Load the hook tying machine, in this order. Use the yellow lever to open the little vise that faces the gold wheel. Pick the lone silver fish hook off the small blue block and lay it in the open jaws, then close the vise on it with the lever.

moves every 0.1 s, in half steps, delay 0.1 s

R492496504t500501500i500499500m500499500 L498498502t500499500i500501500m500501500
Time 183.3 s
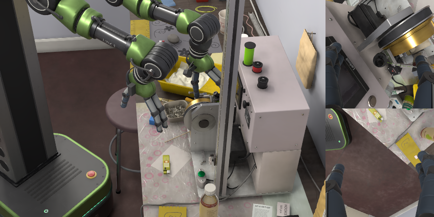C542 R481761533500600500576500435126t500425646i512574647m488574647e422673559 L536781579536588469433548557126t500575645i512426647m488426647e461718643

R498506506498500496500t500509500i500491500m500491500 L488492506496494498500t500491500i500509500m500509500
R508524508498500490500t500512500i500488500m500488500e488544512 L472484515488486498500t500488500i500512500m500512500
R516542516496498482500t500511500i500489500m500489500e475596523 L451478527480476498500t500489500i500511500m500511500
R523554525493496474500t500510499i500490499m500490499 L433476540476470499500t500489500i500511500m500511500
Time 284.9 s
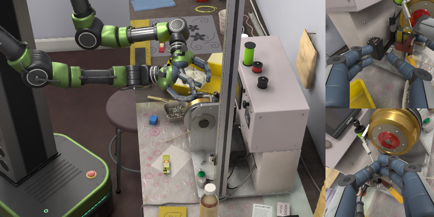C542 R521800600573519434439562451000t500495645i512506647m488506647e389777611 L531802624561527426421525444024t500521646i512480647m488480646e425789683

hold
Rt500496501
Rt500496501i500501500m500502500
Rt500495501
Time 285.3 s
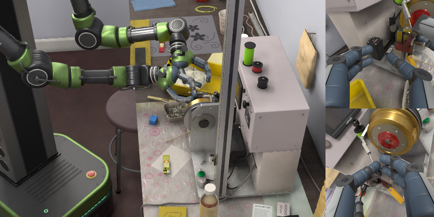C542 R521800600573519434439562451000t500493644i512508647m488509646e389777611 L531802624561527426421525444024t500521646i512480647m488480646e425789683

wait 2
Rt500495502
Rt500495502m500499500
Rt500494502
hold
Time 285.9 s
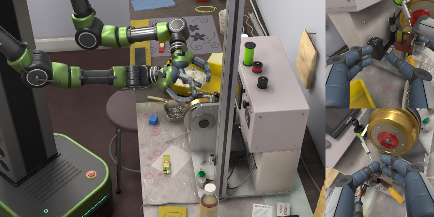C542 R521801600573519434439562451000t500492644i512509647m488510646e388777611 L531802624561527426421525444024t500521646i512480647m488480646e425789683

R496496502t500494503
R494494502t500494503
R492492502t500494503
R494490500
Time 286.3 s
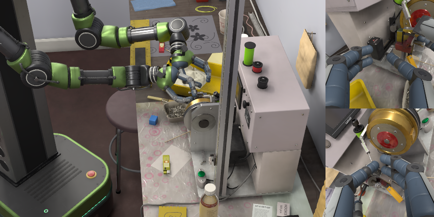C542 R520801600573519434439562451002t500490645i512509647m488509646e388777611 L531802624561527426421525444024t500521646i512480647m488480646e425789683

R494490500
R494492500t500497501
Rt500498500
hold
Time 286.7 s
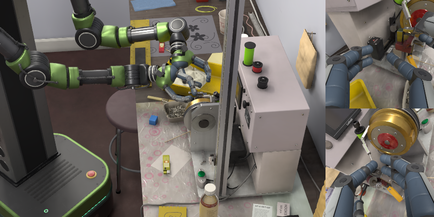C542 R520800600573519434439562451005t500487647i512509647m488509646e387778610 L531802624561527426421525444024t500521646i512480647m488480646e425789683

Rt500500499
Rt500502499
Rt500503499m500501500
R496496498
R496494496
R496492492
R496490492
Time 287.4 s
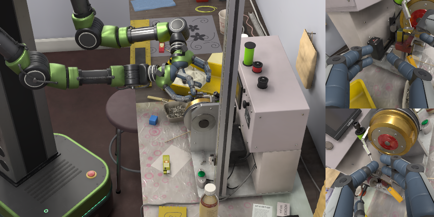C542 R519799600573519434439562451003t500489645i512509647m488510646e386778610 L531802624561527426421525444024t500521646i512480647m488480646e425789683

R496490494
R498492496i500501500
R500496500
R502498502
